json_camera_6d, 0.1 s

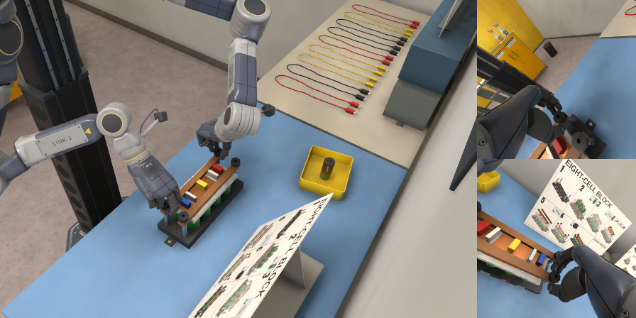R -177 106 947, -5 68 73, 76 50 -42, 23, tips 14 27 124, 23 64 125, 6 67 125, -10 43 56, -22 42 51. L -55 -22 1075, -5 68 73, 57 62 -54, 24, tips 15 -27 124, 24 -67 126, 6 -65 125, -10 -43 56, -22 -42 51. Base. Camera 889, 5 -68 -73
{"right": {"position": [-0.177, 0.106, 0.947], "rotation": [0.647, -0.536, 0.542, 0.761, 0.497, -0.417], "gripper": 0.023, "thumb": [0.014, 0.027, 0.124], "index": [0.023, 0.064, 0.125], "middle": [0.006, 0.067, 0.125], "ring": [-0.010, 0.043, 0.056], "little": [-0.022, 0.042, 0.051]}, "left": {"position": [-0.055, -0.022, 1.075], "rotation": [0.820, -0.389, 0.420, 0.570, 0.622, -0.536], "gripper": 0.024, "thumb": [0.015, -0.027, 0.124], "index": [0.024, -0.067, 0.126], "middle": [0.006, -0.065, 0.125], "ring": [-0.010, -0.043, 0.056], "little": [-0.022, -0.042, 0.051]}, "base": [0.000, 0.000, 0.000]}

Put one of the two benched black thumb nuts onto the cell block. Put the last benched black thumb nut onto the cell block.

{"right": {"position": [-0.178, 0.106, 0.946], "rotation": [0.273, -0.696, 0.664, 0.961, 0.230, -0.153], "gripper": 0.028, "thumb": [0.013, 0.025, 0.124], "index": [0.023, 0.066, 0.125], "middle": [0.006, 0.069, 0.125], "ring": [-0.010, 0.043, 0.056], "little": [-0.022, 0.042, 0.051]}, "left": {"position": [-0.056, -0.022, 1.075], "rotation": [0.509, -0.612, 0.605, 0.859, 0.406, -0.313], "gripper": 0.031, "thumb": [0.015, -0.024, 0.124], "index": [0.024, -0.071, 0.126], "middle": [0.006, -0.070, 0.125], "ring": [-0.010, -0.040, 0.059], "little": [-0.021, -0.040, 0.056]}, "base": [0.000, 0.000, 0.000]}
